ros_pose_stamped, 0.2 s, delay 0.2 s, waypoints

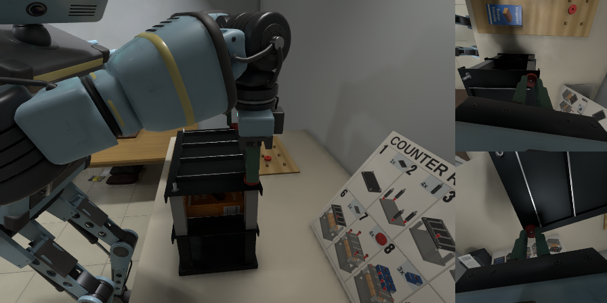R 615 -232 1072, 1 1 -100, -5 100 0, 17. L 574 8 1072, 1 0 -100, 100 -3 1, 17. Base. Camera 602 -588 1307, -7 87 -48, 100 7 -2
right_pose: {position: {x: 0.6151, y: -0.2316, z: 1.0717}, orientation: {x: -0.025, y: 1.000, z: 0.002, w: 0.004}}
right_gripper: {position: 0.0168}
left_pose: {position: {x: 0.5739, y: 0.0078, z: 1.0716}, orientation: {x: 0.719, y: 0.695, z: 0.003, w: 0.001}}
left_gripper: {position: 0.0170}
base: {forward: 0.0000, left: 0.0000, turn_left: 0.000}

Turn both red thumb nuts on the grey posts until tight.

right_pose: {position: {x: 0.6156, y: -0.2319, z: 1.0662}, orientation: {x: 0.410, y: 0.912, z: 0.005, w: 0.000}}
right_gripper: {position: 0.0167}
left_pose: {position: {x: 0.5749, y: 0.0080, z: 1.0661}, orientation: {x: 0.948, y: 0.319, z: 0.001, w: -0.003}}
base: {forward: -0.0007, left: 0.0003, turn_left: 0.001}
